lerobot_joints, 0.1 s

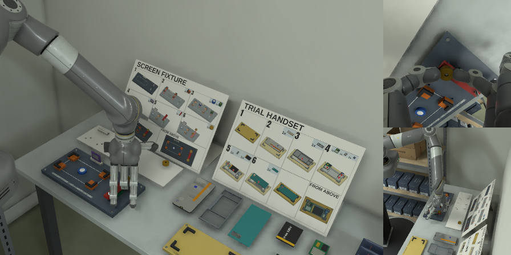R joints -23 75 -54 112 72 60 60, 500 -179 47, 0 0 -100, -93 -36 0, 18, tips 0 -23 158, 30 105 172, 0 19 160, -30 99 175. Torso joints 906. Base. Camera -378 -623 964, 79 21 -58, 31 -95 8
{"j1.pos": -23.2, "j2.pos": 74.9, "j3.pos": -53.6, "j4.pos": 111.7, "j5.pos": 71.9, "j6.pos": 59.5, "j7.pos": 60.3, "grip.pos": 12, "thumb_x.pos": 0.0, "thumb_y.pos": -23.0, "thumb_z.pos": 157.7, "index_x.pos": 30.3, "index_y.pos": 104.7, "index_z.pos": 172.4, "middle_x.pos": 0.0, "middle_y.pos": 18.7, "middle_z.pos": 160.1, "ring_x.pos": -30.3, "ring_y.pos": 98.8, "ring_z.pos": 175.2, "t1.pos": 906.2, "forward.pos": 0.0, "left.pos": 0.0, "turn_left.pos": 0.0}

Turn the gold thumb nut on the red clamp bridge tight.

{"j1.pos": -22.0, "j2.pos": 73.5, "j3.pos": -52.0, "j4.pos": 111.6, "j5.pos": 71.2, "j6.pos": 57.3, "j7.pos": 48.1, "grip.pos": 13, "thumb_x.pos": 0.0, "thumb_y.pos": -24.6, "thumb_z.pos": 157.7, "index_x.pos": 30.3, "index_y.pos": 107.0, "index_z.pos": 171.1, "middle_x.pos": 0.0, "middle_y.pos": 20.3, "middle_z.pos": 160.2, "ring_x.pos": -30.3, "ring_y.pos": 98.6, "ring_z.pos": 175.3, "t1.pos": 906.3, "forward.pos": 0.0, "left.pos": 0.0, "turn_left.pos": 0.0}
